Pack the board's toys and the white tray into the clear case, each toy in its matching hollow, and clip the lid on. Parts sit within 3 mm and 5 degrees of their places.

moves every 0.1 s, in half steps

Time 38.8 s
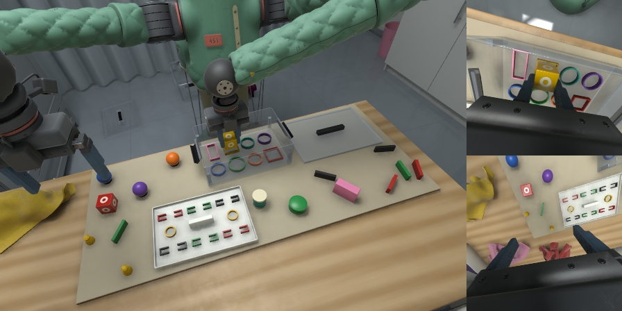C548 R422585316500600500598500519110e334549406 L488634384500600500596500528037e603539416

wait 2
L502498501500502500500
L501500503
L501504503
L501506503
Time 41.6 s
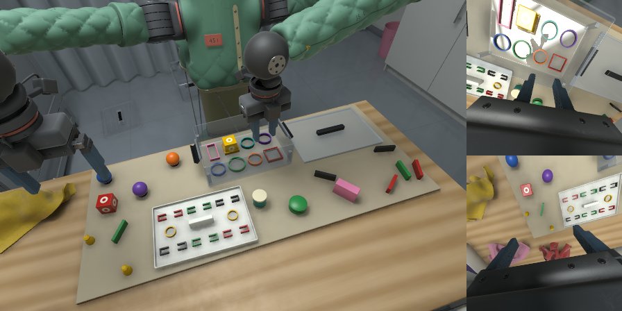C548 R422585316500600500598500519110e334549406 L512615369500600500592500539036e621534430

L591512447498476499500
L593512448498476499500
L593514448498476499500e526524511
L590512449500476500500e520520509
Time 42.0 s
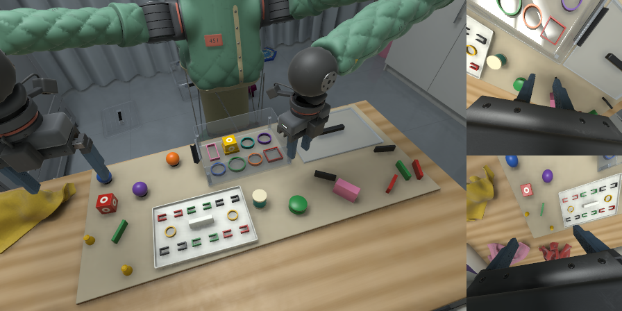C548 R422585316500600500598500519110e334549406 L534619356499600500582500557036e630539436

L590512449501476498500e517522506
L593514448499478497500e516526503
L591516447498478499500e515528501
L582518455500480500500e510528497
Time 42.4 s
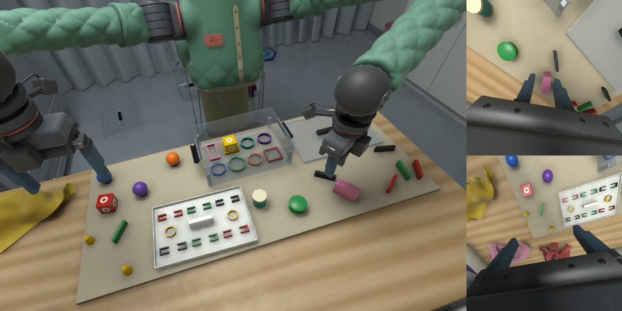C548 R422585316500600500598500519110e334549406 L551622345500600500572500569036e635543439

L566520464500484500500e505526493
L547522476498490499500e500522489
L523520489
L507516498
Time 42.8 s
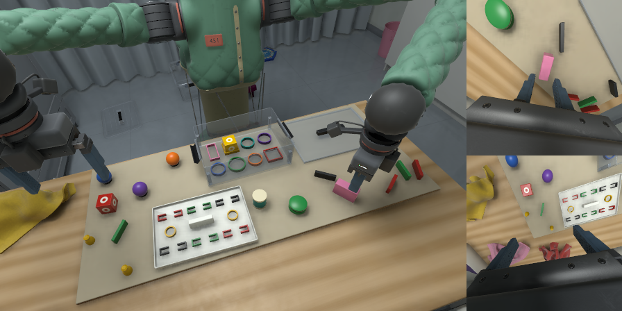C548 R422585316500600500598500519110e334549406 L564627338500600500564500576036e637546439

L501510503
L501504503
hold
hold
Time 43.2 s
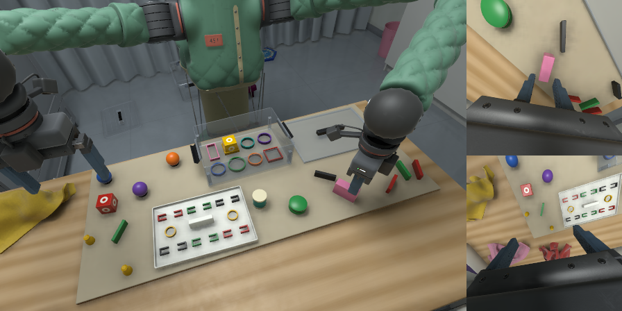C548 R422585316500600500598500519110e334549406 L564629338500600500565500576036e637547439

L501518503
L501538503
L504542501
L504530501
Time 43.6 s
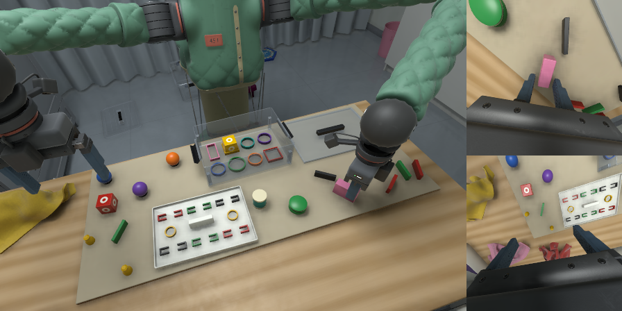C548 R422585316500600500598500519110e334549406 L564635338500600500565500576036e637551438

L501516503
L501508504
L501502503
hold
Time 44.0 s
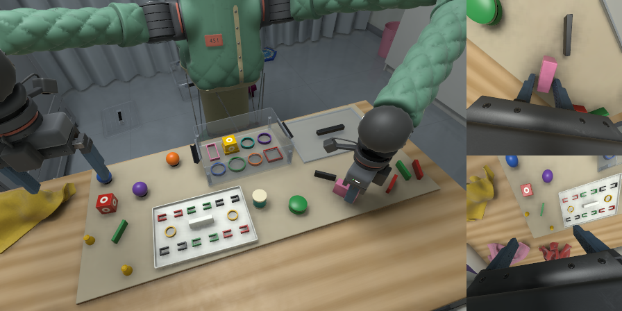C548 R422585316500600500598500519110e334549406 L564639338500600500565500576036e638552438

L502498501500500500479
hold
hold
hold
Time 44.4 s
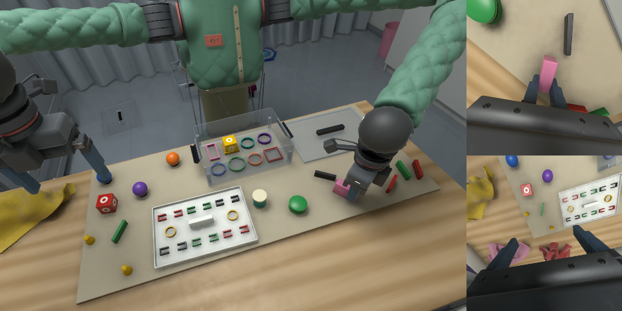C548 R422585316500600500598500519110e334549406 L565639338500600500565500576021e637552438

hold
L501496503500500500493
L501496503500500500504
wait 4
L499468504e490490492
L496436505e489478496
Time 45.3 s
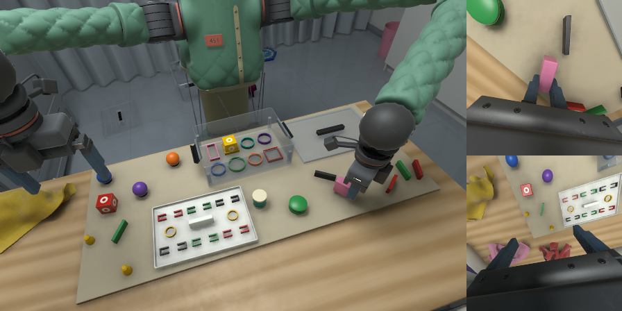C548 R422585316500600500598500519110e334549406 L564635338500600500565500576021e637551438

L481410510e485466499
L466406518e480464495
L444416527500504500500e476466489
L425440537500510500500e471474481
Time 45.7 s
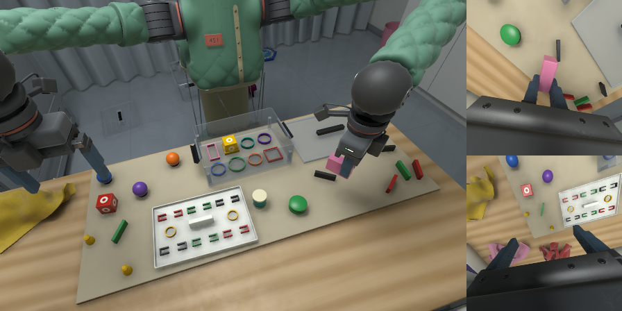C548 R421585317500600500598500519110e334549406 L555617342500600500566500575021e635542440

L409466542500518500500e465482473
L403482546502522501500e463490468
L404494544502522501500e461494465
L401496546499522502500e458496462
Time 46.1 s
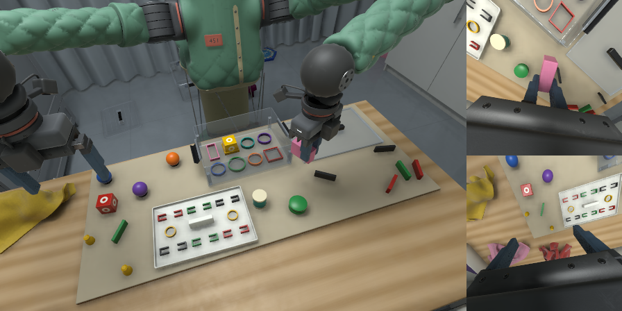C548 R422585316500600500598500519110e334549406 L534614351501600500577500563021e628537435

L400498548499524502500e455496461
L400498549500524500500
L400496548502522501500
L401496546501522503500e444502455
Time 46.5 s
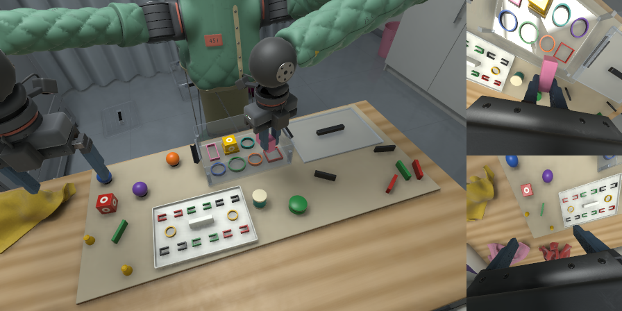C548 R421585316500600500598500519110e334549406 L511614361500600500587500549021e618534428

L403498546499522502500e441496458
L403498546500522500500e437496457
L400504548500524500500e431502455
L406512545500522500500e431508455
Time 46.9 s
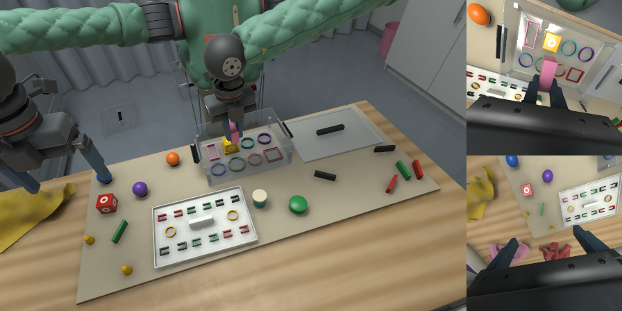C548 R421585316500600500598500519110e334549406 L489615371501600500594499533021e605532420

L416532540499516502500e433516455
L429550534499508502500e439528455
L453558526e456536461
L476556515500502500500e473538469
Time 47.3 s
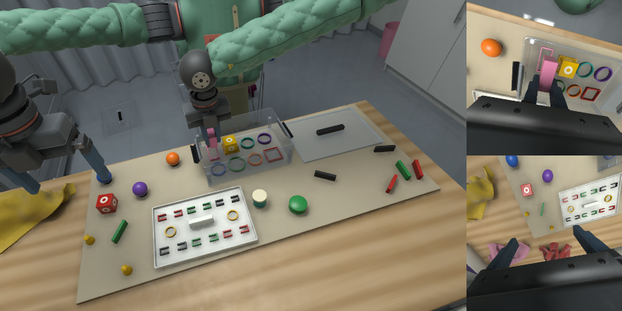C548 R421585316500600500598500519110e334549406 L476625377500600500596500528021e593535412

L491542507e484530479
L499528504e490524486
L501516503e493520489
L501510503e495518490
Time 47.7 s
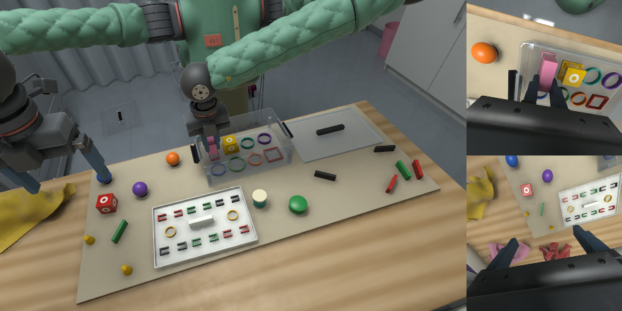C548 R422585316500600500598500519110e334549406 L475632378500600500596500527021e591538410

L501506503e493514491
L502504501
L502502501
hold
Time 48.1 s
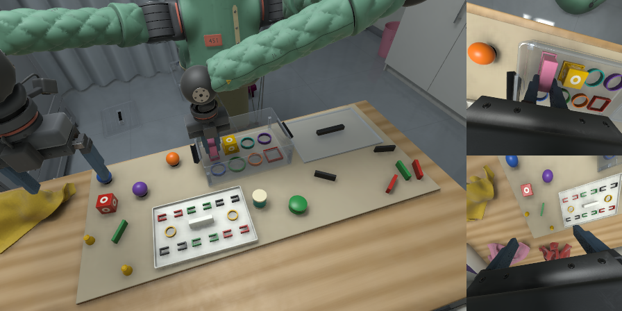C548 R422585316500600500598500519110e334549406 L475634378500600500596500527021e591539409

L501498503
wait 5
L501498503
L501502503
L501506503
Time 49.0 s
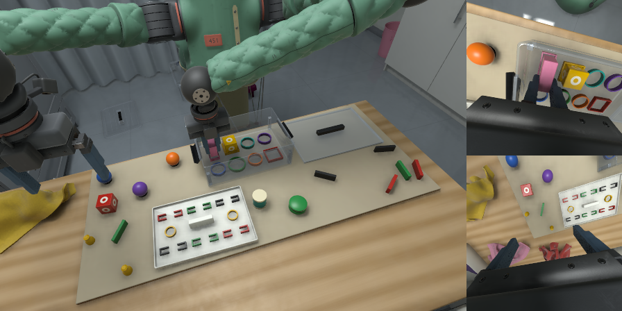C548 R422585316500600500598500519110e334549406 L475634378500600500596500527021e591539409

L501508503
L499508502
L499508502
L501508503
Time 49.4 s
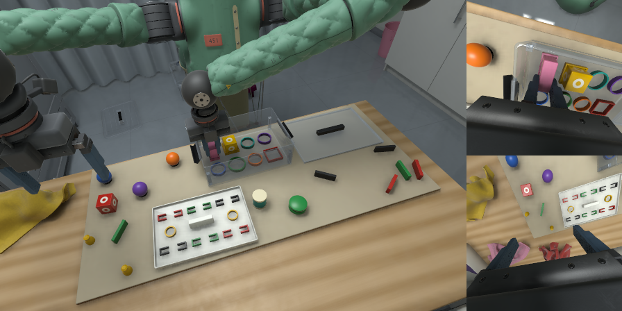C548 R422585316500600500598500519110e334549406 L475637378501600500596500527021e590541408

hold
hold
hold
R489516524500510500460 L501496503499500502510
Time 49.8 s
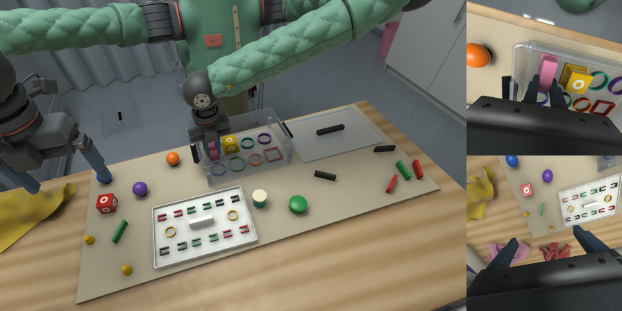C548 R421585317500600500598500518110e334549406 L475638378500600500596500527021e590541408

R477536547500520500460 L502492501499500502507
R465552564500526500460 L501466503
R460562573500530500460 L508436503e504476512
R458566576500534500467 L525414507
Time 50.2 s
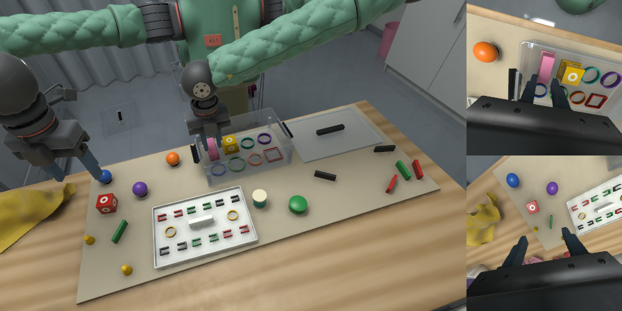C548 R414597329500600500600500501069e323556415 L475631378500600500596500527028e592538410

R460566577500536500500e449536550 L547406510
R462566578500534500500e449536554 L572418513
R460564577500534500500 L590438517
R459566575502534501500 L600460518e579500551
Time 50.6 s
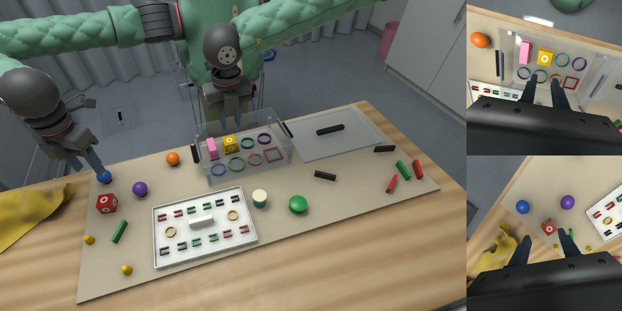C548 R404614347500600499596500471054e310565428 L493613381499600499596501527028e607531422

R460566573502532501500 L606476518e583508555
R465558564500528500500 L610484520e583514559
R472546554500524500500 L612486520e582516563
R484532535500514500500 L610486520e579518566
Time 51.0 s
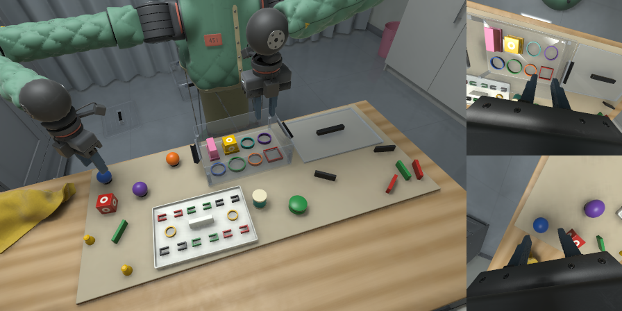C548 R397626360500600500588500452054e301573441 L516609385499600499596501527028e627532437

R492522516 L612486518e575522569
R499514504 L612486520e572524572
R502506501 L612484518e569524575
R501500503 L610484520
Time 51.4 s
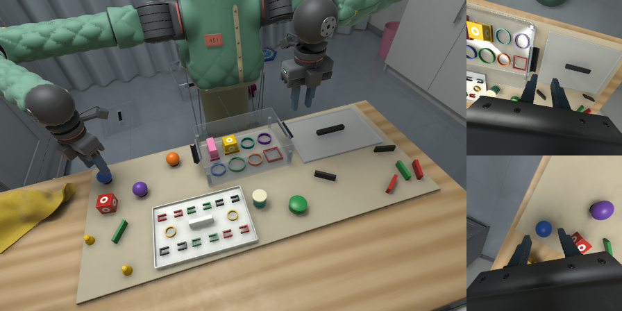C548 R396629361500600500588500452054e300575443 L541607388499600499596501527028e644536455

L609484522
R501498503500502500500 L609486522e554532576
L610486520e549532577
R500496500 L608486519e544532575
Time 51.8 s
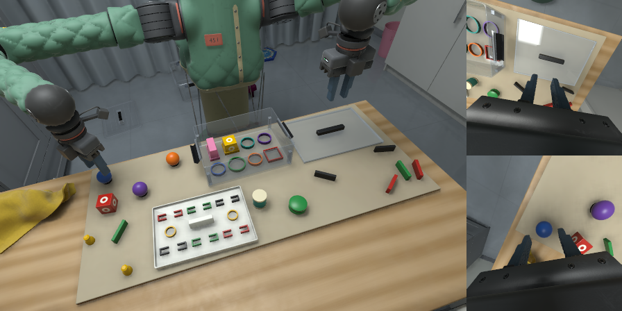C548 R396629361500600500587500451054e300575443 L565604393499600500596501527028e658544474

L604486518e539532571
L582490514e526526552
R501498503 L555494511
L528496506
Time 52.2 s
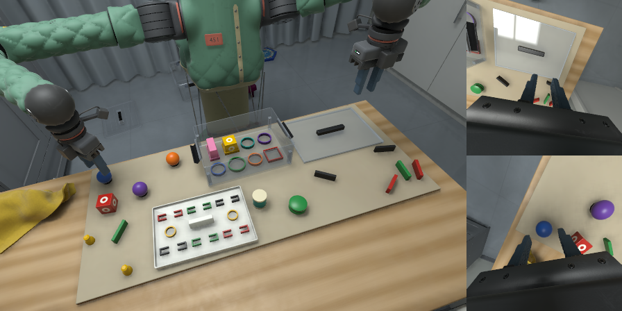C548 R396629361500600500587500451054e300575443 L579603395499600500596501527028e665550488

L508496503
hold
hold
hold
hold
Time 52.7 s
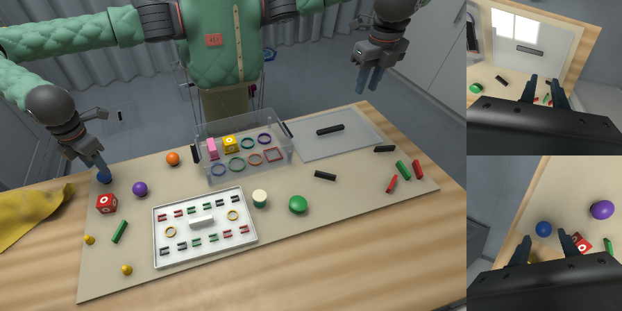C548 R396629361500600500587500451054e300575443 L580602395500600500596500527028e666550489

R501494503 L501498503
R501492504
hold
R501496503
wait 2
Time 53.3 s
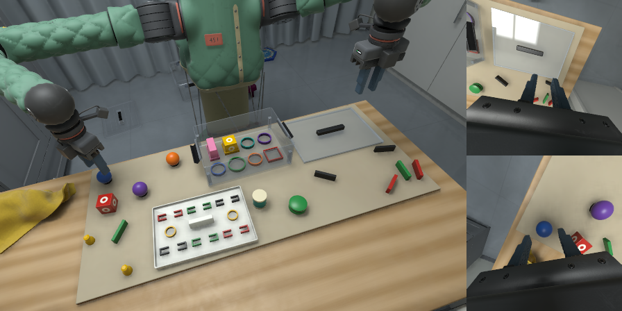C548 R396629361500600500587500451054e300575443 L580602395500600500596500527028e666550489

R500520500
R500540500
R499540502
R499530502500498500500
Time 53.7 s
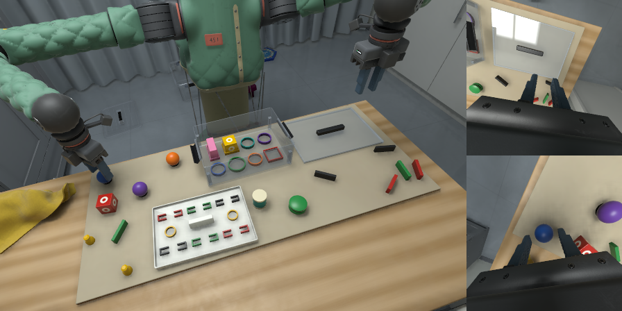C548 R396636361500600500587500451054e300576443 L580602395500600500596500527028e666550489

R499518502
R501510503
hold
hold
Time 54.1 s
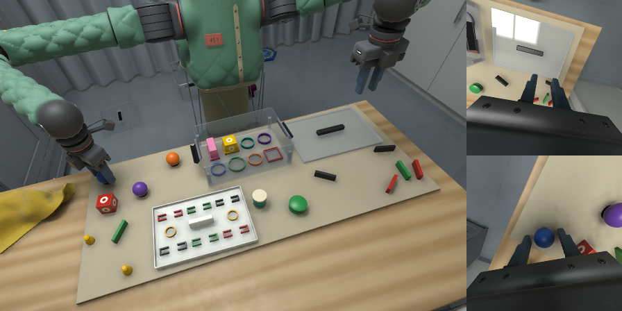C548 R396639361500600500588500452054e300577443 L580602395500600500596500527028e666550489

R500496500500500500479
hold
hold
R501496503
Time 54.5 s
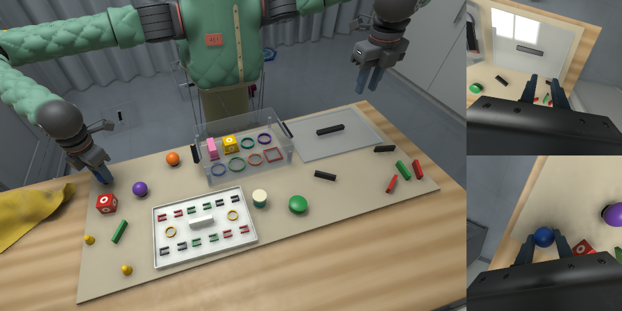C548 R396639361500600500588500452038e300577443 L580602395500600500596500527028e666550489

hold
R501496503500500500494
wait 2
R510470501
R525446502498502499500
R556442505500512500500e526466456
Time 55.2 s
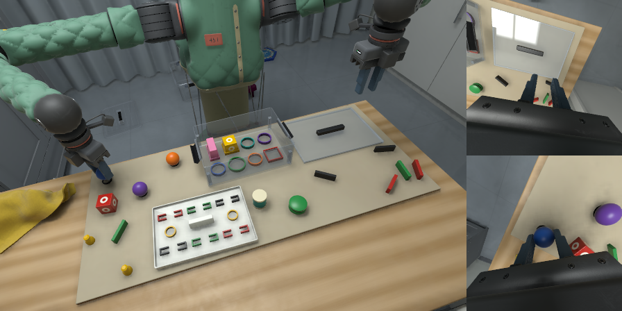C548 R398635361500600500588500452038e301576441 L580602395500600500596500527028e666550489

R583450506500522500500e542456434
R599458507500528500500
R604470507500530500500
R606472508500530500500
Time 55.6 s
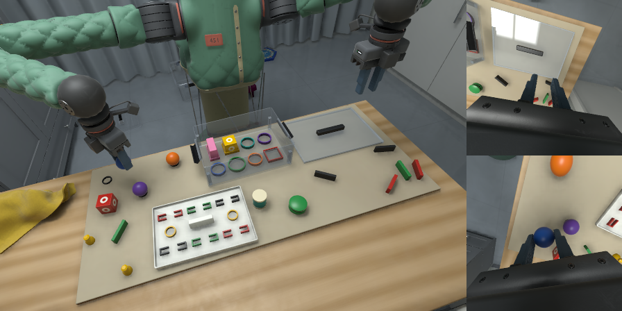C548 R418625362500600500576500435038e310567427 L581603395500600500596500527028e666550489

R604472507500530500500e568458420
R601474508500530500500e571456425
R601474508498530499500e574460429
R602474506499530497500e577462432
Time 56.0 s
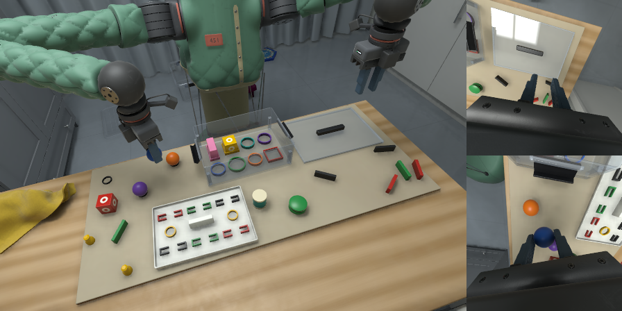C548 R438621363499600500561500421038e325558412 L580603395500600500596500527028e666550489

R602472506501530498500e583464432
R601472508500528500500e587466435
R602474506498528499500e589466440
R604476507499530497500e597466443
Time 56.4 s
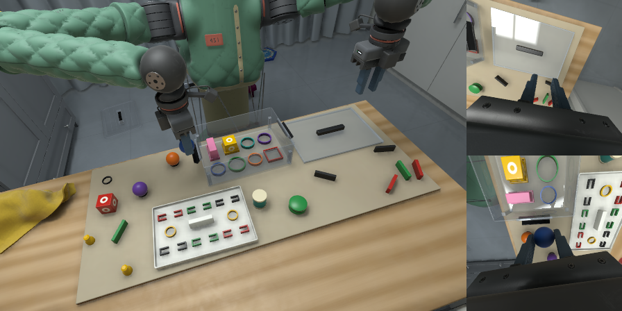C548 R464614364499600500540500408038e343549398 L581603395500600500596500527028e666550489

R595490508501526498500e590474449
R564532506500516500500
R530572504
R504576501
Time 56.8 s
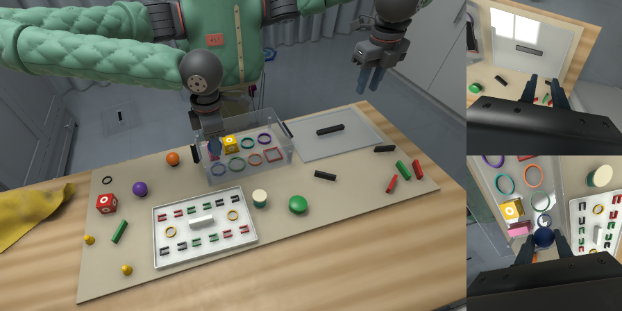C548 R479621365499600500527500404038e357548390 L581603395499600500596501527028e666550489

R497560501
R497542501
R499528502e505514491
R499516502
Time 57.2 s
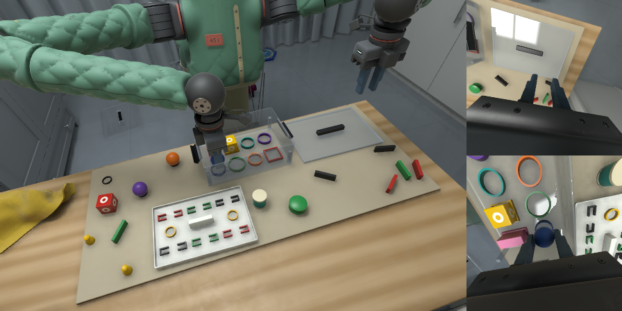C548 R479632365500600500527500404038e357553388 L581603395500600500596501527028e666550489

R497510501
R497506501
R497504501
R497502501
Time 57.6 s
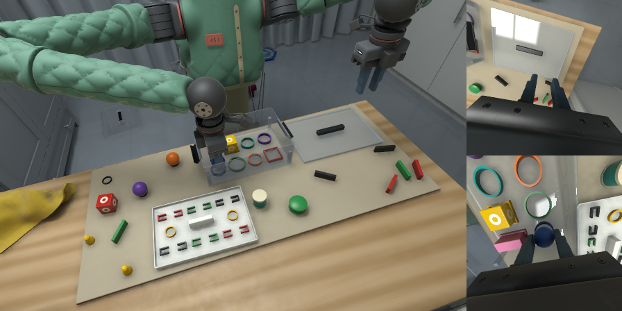C548 R479634365500600500528500404038e358553387 L581603395500600500596501527028e666550489

hold
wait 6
R497498501
R496498501
hold
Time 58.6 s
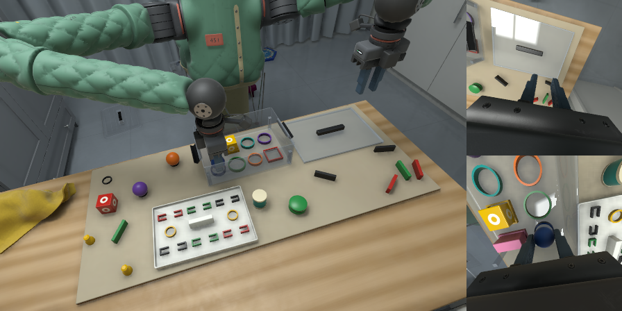C548 R479634365500600500528500404038e357554388 L581603395500600500596501527028e666550489

R497498501
hold
hold
R497498501
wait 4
R497498501
R496500501
R495500502
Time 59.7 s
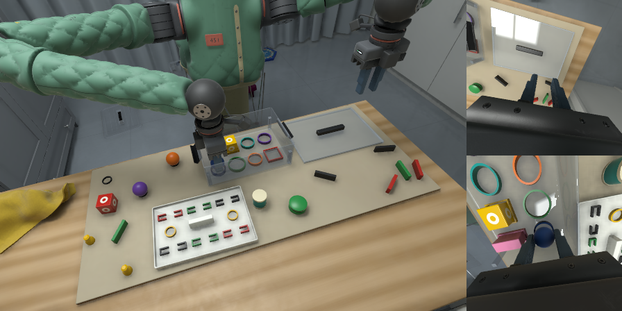C548 R479635364500600500528500404038e357554388 L581603395500600500596501527028e666550489

R497500503
R497502501
R497506501
R499508502
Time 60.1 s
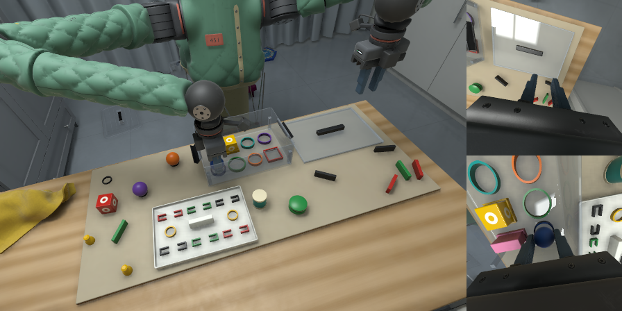C548 R478636365500600500528500404038e357555388 L581603395500600500596501527028e666550489

R499508502
R497508501
R497506501
R497502501
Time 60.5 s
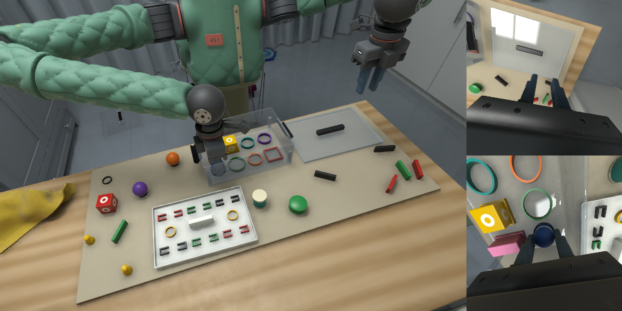C548 R478638365500600500528500404038e357556387 L581603395500600500596501527028e666550489

hold
hold
R497498501501500498510
R497498501501500498508
R497498501500500500500
